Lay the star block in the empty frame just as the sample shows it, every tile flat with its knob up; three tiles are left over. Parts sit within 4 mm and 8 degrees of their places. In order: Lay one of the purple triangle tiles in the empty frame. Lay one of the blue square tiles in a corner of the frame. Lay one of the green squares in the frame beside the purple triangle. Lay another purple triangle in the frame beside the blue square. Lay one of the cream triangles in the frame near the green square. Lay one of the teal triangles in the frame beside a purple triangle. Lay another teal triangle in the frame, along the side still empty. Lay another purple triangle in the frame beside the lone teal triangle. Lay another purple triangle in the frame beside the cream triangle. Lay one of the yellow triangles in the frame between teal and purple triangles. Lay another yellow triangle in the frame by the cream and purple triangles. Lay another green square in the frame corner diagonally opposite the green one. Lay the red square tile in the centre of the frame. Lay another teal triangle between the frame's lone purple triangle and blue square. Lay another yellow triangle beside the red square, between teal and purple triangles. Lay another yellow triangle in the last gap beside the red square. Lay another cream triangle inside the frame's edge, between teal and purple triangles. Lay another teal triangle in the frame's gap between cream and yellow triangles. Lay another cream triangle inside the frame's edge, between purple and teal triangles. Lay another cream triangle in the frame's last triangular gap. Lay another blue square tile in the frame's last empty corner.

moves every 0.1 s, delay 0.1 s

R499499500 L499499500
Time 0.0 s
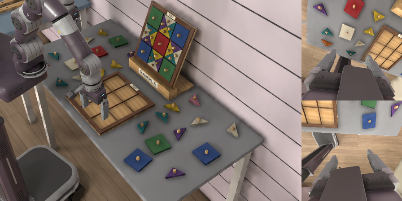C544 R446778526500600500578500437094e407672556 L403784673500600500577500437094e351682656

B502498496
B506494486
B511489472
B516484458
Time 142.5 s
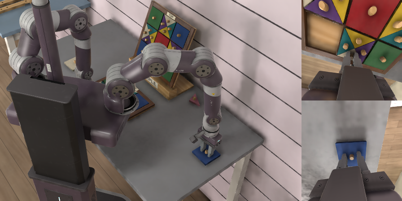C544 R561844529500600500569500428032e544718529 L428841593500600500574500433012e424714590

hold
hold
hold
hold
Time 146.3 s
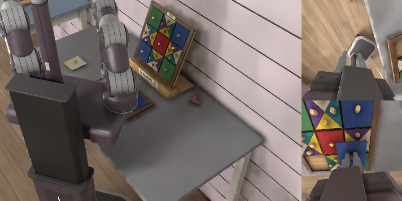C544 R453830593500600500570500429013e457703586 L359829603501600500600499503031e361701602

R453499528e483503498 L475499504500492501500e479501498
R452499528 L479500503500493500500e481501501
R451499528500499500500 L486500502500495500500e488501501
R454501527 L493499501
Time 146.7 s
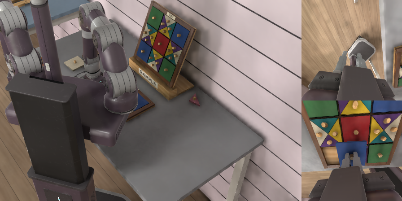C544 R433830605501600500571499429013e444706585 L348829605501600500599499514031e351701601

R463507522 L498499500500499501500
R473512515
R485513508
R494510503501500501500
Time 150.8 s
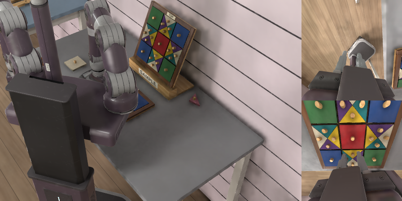C544 R445828602500600500574501433032e449703585 L348828605500600500599500516031e351701601

R550500478500497499500
R550500477500497499500
R550500477
R550499478500498500500
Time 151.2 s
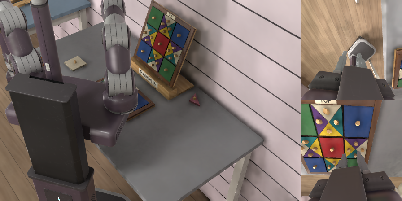C544 R466828593500600500577500436032e464701586 L348828605500600500599500516031e351701601

R550499479500497499500
R551499479500497499500
R551498479499497499500
R551498479499497498500
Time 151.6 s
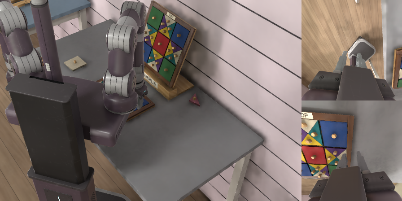C544 R486828583499600500580501439032e483701579 L348828605500600500599500516031e351701600

R551498480
R551498479500498499500
R551498479499497499500
R549498479499497498500
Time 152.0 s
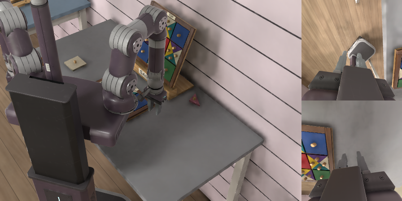C544 R507828575499600501582502442032e502701570 L348828605500600500599500516031e351701601

R544498482499498498500
R534498486
R520499492499499499500
R510499496
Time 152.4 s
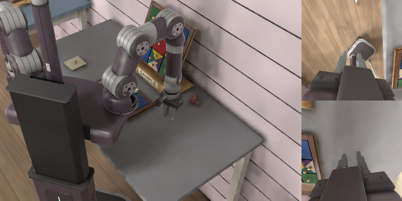C544 R523828568499600500583501445032e516701563 L348828605500600500599500516031e351701601

R505498499500500499500
hold
hold
hold
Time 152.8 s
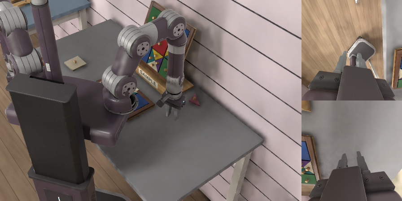C544 R524828568500600500584500445032e518701562 L348828605500600500599500516031e351701601

hold
hold
hold
hold
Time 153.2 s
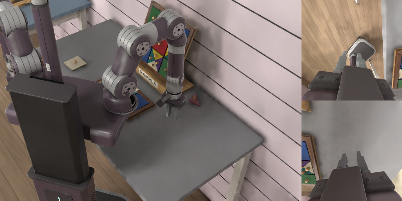C544 R525828568500600500584500445032e518701562 L348828605500600500599500516031e351701601

hold
hold
hold
hold
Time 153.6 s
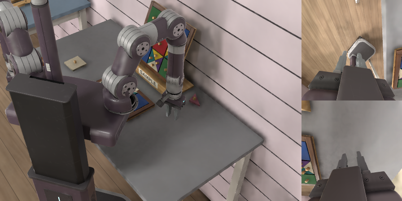C544 R525828568500600500583500445032e518701562 L348828605500600500599500516031e351701601

done
